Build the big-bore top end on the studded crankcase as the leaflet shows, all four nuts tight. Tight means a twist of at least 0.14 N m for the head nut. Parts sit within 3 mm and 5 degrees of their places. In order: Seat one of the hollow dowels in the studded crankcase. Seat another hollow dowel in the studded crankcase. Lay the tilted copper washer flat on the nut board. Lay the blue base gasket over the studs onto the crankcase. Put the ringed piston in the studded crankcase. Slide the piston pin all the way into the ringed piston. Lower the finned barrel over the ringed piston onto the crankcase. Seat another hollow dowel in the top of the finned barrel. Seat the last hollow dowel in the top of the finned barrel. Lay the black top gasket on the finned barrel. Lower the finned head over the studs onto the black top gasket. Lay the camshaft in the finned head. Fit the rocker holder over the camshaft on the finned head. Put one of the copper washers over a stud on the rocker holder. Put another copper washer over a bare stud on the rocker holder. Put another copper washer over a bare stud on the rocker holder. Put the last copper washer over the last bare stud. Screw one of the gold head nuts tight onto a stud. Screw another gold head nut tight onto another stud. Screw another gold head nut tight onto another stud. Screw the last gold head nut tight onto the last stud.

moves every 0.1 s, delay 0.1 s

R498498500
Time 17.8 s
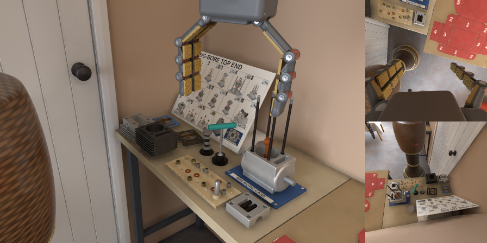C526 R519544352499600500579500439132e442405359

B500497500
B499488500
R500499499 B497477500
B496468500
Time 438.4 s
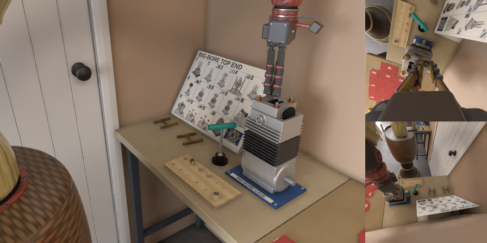C526 R565571445499600499544501590018e485462390

R499498500501488500500
R499498499
hold
hold
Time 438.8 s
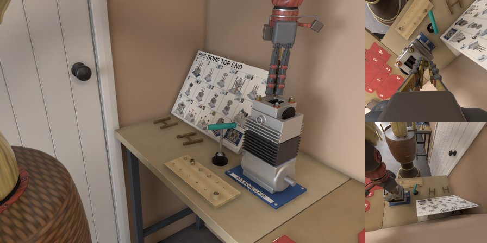C526 R565571445499600500515501599013e485462390

hold
hold
R499498500500504499500
R499498500500524499500
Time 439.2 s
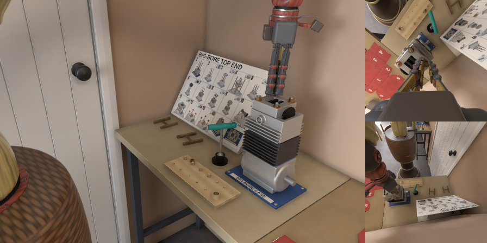C526 R565571445499600500515500599012e485462390

R499498500500546500500
R499498500500556500500
R499498500500558500500
R499498500500558500500
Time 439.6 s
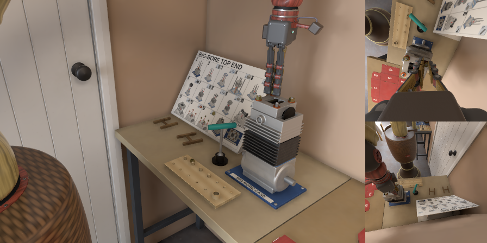C526 R565571445499600500566501575012e485462390

R499498499500558500500
R498498499500557500500
R498498499499557500500
R498498499499558500500
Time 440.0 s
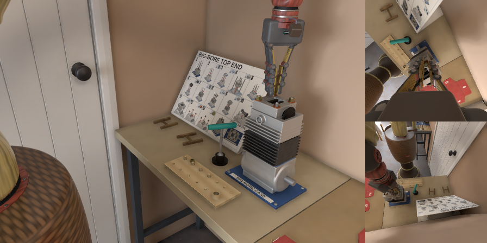C526 R566571445500600500600500497012e485462390

R498498499500558500500
R498498499500558500500
R498498499500558500500
R497498499500558500500
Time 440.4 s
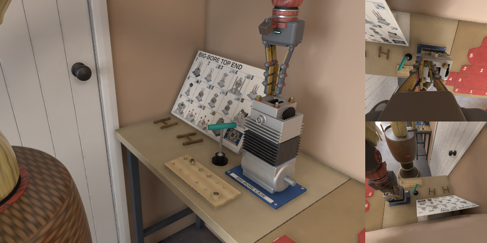C526 R566571445499600499562500422012e485462390

R497498499500557500500
R497498500500557500500
R497498500500558500500
R497498500500558500500
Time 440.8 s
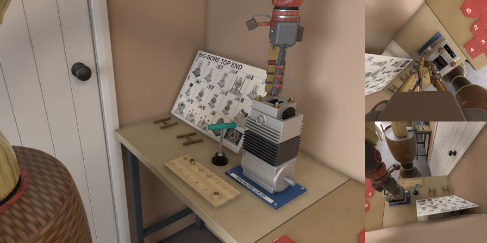C526 R566571445499600499480499402012e485462390

R497498500500558500500
R497498500500558500500
R497498500500557500500
R498498501500557500500
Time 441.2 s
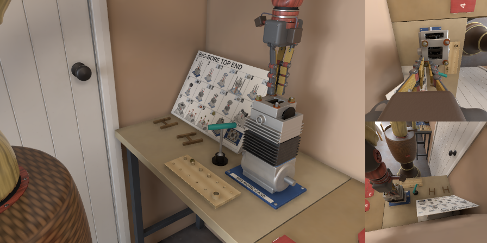C526 R566571445499600499412499453012e484462390

R498498501500558500500
R498498501500558499500
R498498501500554499510
R498498501500533500506
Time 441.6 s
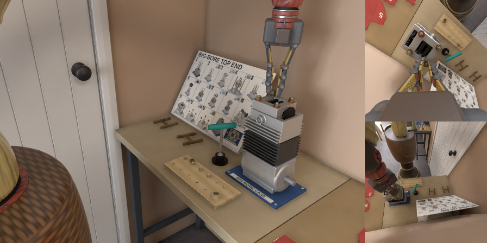C526 R565571445500600499411500546012e484462390

R498498501500512500500
hold
hold
hold
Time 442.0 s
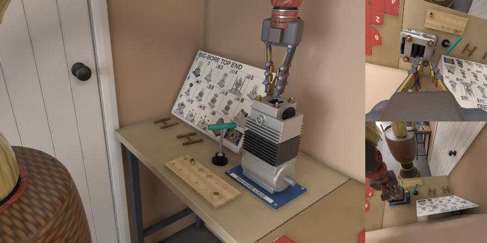C526 R565571445499600499423500563021e484462390

hold
R499498499
hold
hold
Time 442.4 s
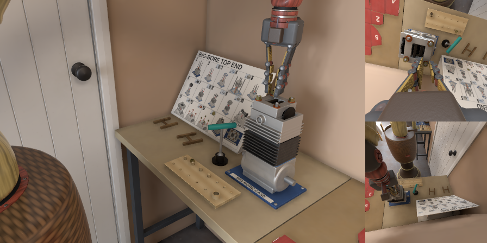C526 R565571445499600499422500563018e484462390

hold
hold
hold
R498497499
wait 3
R498498499500476500500
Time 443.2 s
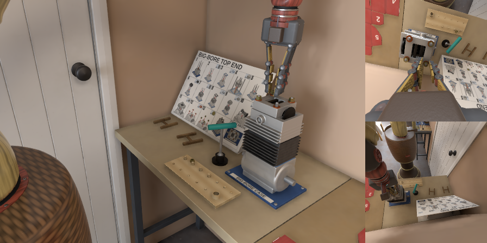C526 R565571445500600500422500563018e484462390

R498498499500451500500
R498498500500443500500
R498498500500442500500
R499498499500442500500
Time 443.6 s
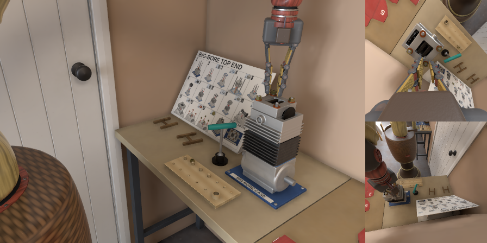C526 R565571445499600499401500511018e484462390

R499498499500442500500
R499498499500442500500
R498498500500443500500
R498498500500443500500
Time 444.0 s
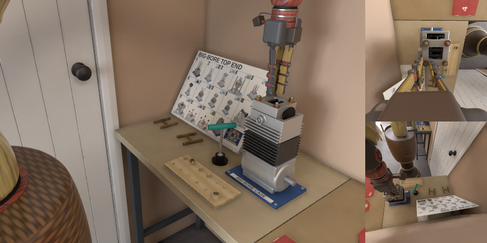C526 R565571445500600499436499423018e484462390

R499499499500442500500
R499499499500442500500
R499498499500442501500
R498498500500442500500
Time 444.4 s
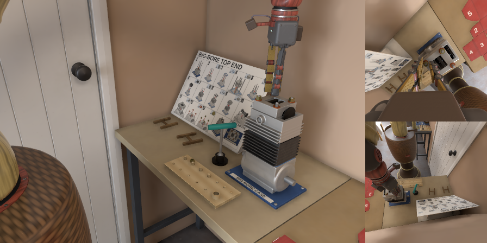C526 R565571445500600499518499402018e484462390

R499498500500443500500
R498498500500443500500
R499498500500442500500
R499498500500442500500
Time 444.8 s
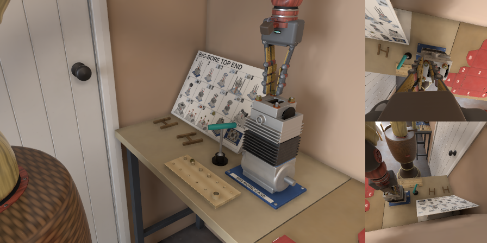C526 R565571445499600499587500450018e484462390

R498498500500442500500
R498498499500442500500
R498498499500443500500
R499498500500443500500
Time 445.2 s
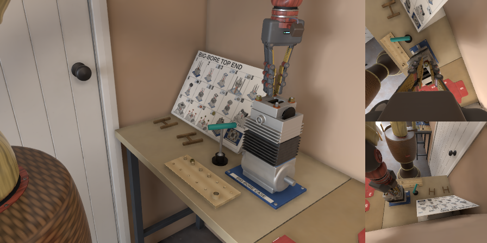C526 R565571445499600499594501535018e484462390

R499498500500442500500
R498498500500442500500
R498498500501446500489
R498498499501467500500
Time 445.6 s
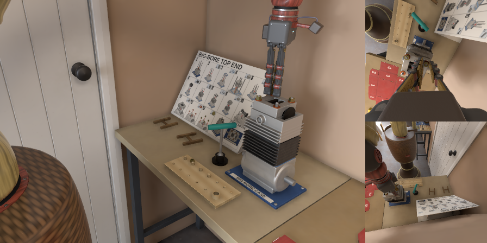C526 R565571445499600499544501590018e484462390

R498498499500488500500
hold
hold
hold
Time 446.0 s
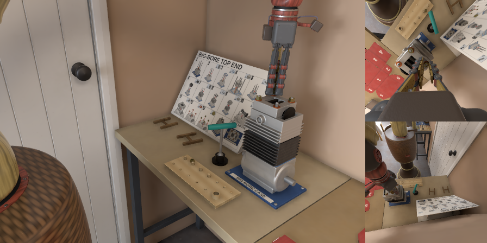C526 R565571445499600500515501599013e484462390

hold
hold
R499498499500504500500
R499498499500525500500
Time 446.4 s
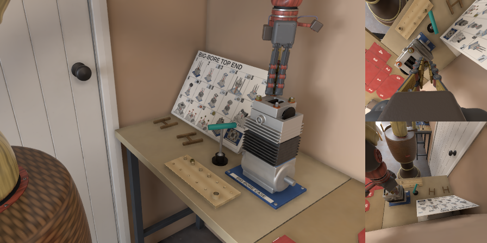C526 R565571445499600499515501599012e484462390

R499498499500546500500
R499498499500556499500
R499498499500557499500
R499498499500557500500
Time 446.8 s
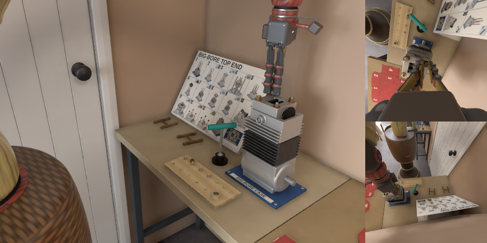C526 R565571445500600500567501575012e484462390

R498498498500558500500
R498498498500558500500
R498498498500558500500
R498498498500558500500
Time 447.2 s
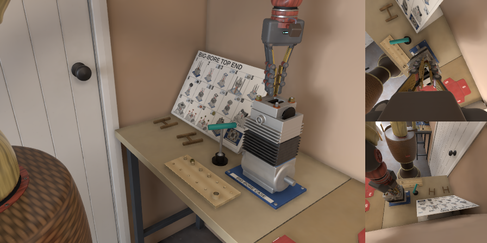C526 R566571445500600500599500486012e484462389

R497498498500558500500
R497498498500557501500
R497498498500557501500
R497498498500558501500
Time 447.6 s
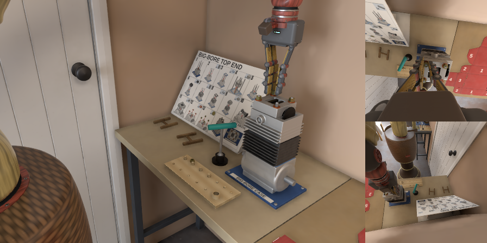C526 R566571445500600500562500422012e484462389

R496498499499558500500
R496498499499558500500
R496498499500558501500
R496498499500557501500
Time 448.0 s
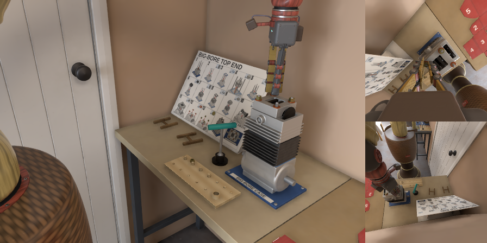C526 R566571445500600499469499405012e484462389

R496498500500557500500
R496498500500558500500
R497498500500558500500
R497498500500558500500
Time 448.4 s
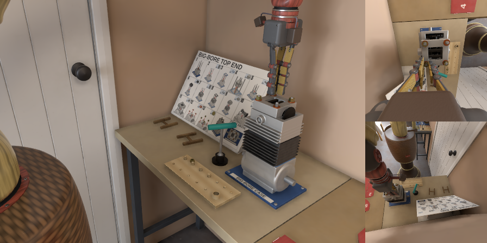C526 R566571445500600499412500453012e484462389

R497498501500558500500
R497498501500557500500
R498498501500553500510
R498498501500534500506
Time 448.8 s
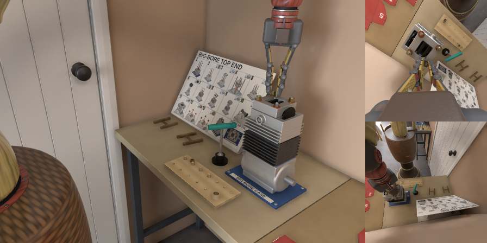C526 R565571445500600499411500546012e484462390

hold
R498498500
R498498499500496500500
R499498499500476500500
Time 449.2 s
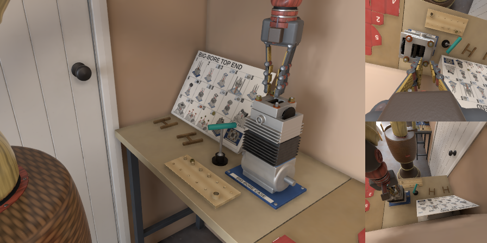C526 R565571445499600499422500562022e484462390

R499498499500454500500
R498498500500444500500
R498498500501442500500
R498498499501442500500
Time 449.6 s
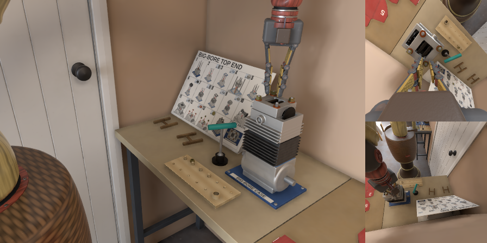C526 R565571445499600499401500511018e484462390

R499498499500442500500
R499498499500442500500
R499498500500443500500
R498498499500443500500
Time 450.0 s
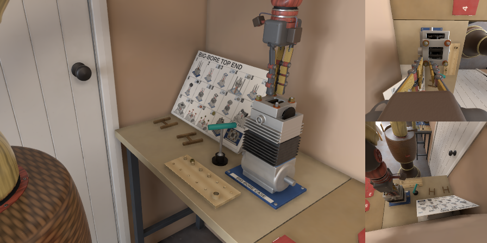C526 R565571445499600500436499423018e484462390

R498498499500442500500
R499498499500442500500
R499498500500442500500
R499498500500442500500
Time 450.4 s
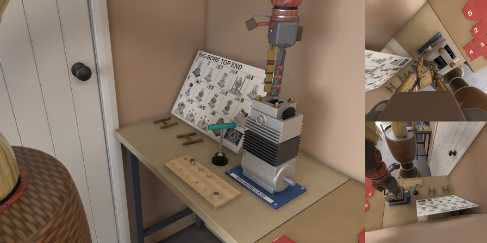C526 R565571445500600500507500400018e484462390

R499498500500443500500
R498498500500443500500
R498498500500442500500
R498498500500442500500
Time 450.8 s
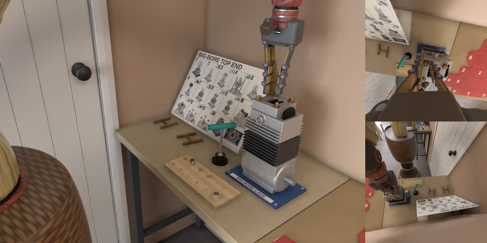C526 R565571445499600499581500441018e484462390

R499498499500442500500
R499498499500442500500
R499498500500443500500
R498498500500443500500
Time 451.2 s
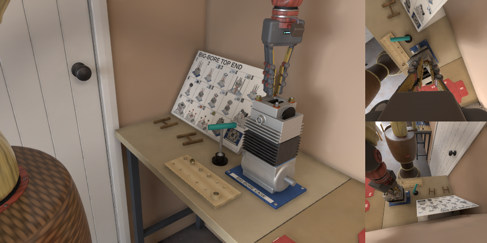C526 R565571445499600499597501525018e485462390

R498498500501442500500
R498498500501442500500
R498498499500446500489
R498498499500467500500
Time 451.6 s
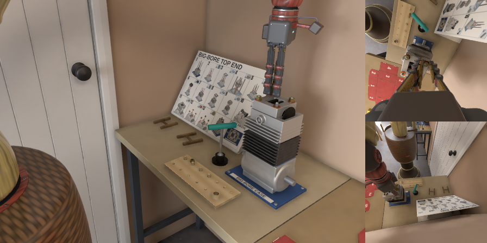C526 R565571445499600500534501594018e484462390

R499498500500488500500
hold
hold
hold
